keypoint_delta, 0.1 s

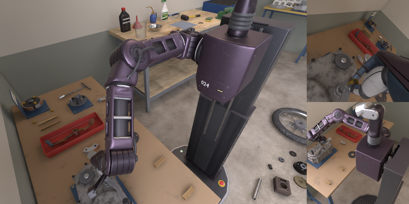R -169 523 239, -3 100 -3, -75 0 66, 3, tips 12 28 105, 14 49 105, 6 38 53, -8 34 48, -18 34 44. Base. Camera 1490, -1 66 75, 100 1 0

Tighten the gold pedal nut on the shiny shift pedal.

R500500499497500503503500496t501507498i501495498m500500500r500501499l500500499 B500500500
